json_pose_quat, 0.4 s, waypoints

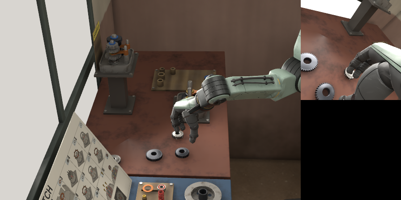R 450 325 66, 2 0 -100, 83 -55 2, 54, tips 19 20 149, 31 94 150, 8 93 150, -13 49 79. Base. Camera -75 1550 1079, 39 -74 -55, -90 -44 -5
{"arm": {"position": [0.450, 0.325, 0.066], "rotation": [0.005, 0.881, 0.473, 0.009], "gripper": 0.054, "thumb": [0.019, 0.020, 0.149], "index": [0.031, 0.094, 0.150], "middle": [0.008, 0.093, 0.150], "ring": [-0.013, 0.049, 0.079]}, "base": [0.000, 0.000, 0.000]}

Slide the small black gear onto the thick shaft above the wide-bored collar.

{"arm": {"position": [0.445, 0.357, 0.043], "rotation": [0.002, 0.865, 0.501, 0.000], "gripper": 0.055, "thumb": [0.019, 0.019, 0.149], "index": [0.031, 0.093, 0.150], "ring": [-0.013, 0.049, 0.080]}}
